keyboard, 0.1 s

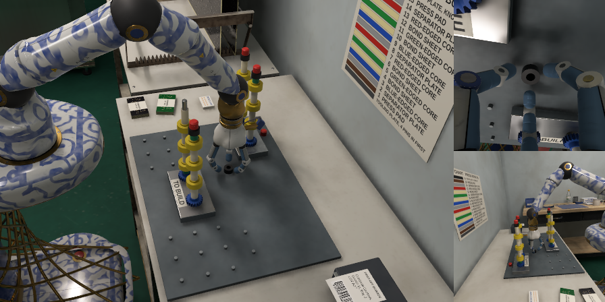R 41 878 918, 0 100 0, -6 0 -100, 41, tips 0 -28 146, 25 14 146, -25 15 146. Base. Camera 913, 3 67 74, 100 -4 0

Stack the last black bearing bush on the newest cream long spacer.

> f3 w1 x9 thumb 0 1 0
